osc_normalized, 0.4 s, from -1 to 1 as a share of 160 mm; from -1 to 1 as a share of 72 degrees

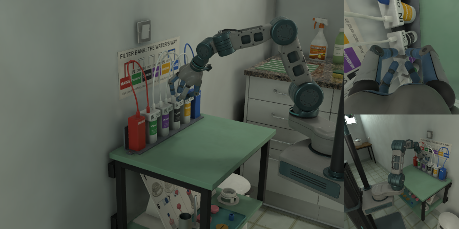R 648 221 182, 56 5 -83, -64 66 -39, 32, tips 0 -26 158, 26 0 158, 0 25 158, -26 0 157. Camera -655 1367 719, 72 -61 -34, -64 -76 1

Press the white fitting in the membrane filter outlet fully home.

[-0.183, 0.247, 0.029, -0.004, -0.002, 0.001, 0.61, 0.000, 0.000, 0.000, -0.004, 0.000, -0.006, 0.000, 0.000, 0.000, 0.000, 0.000, 0.000]
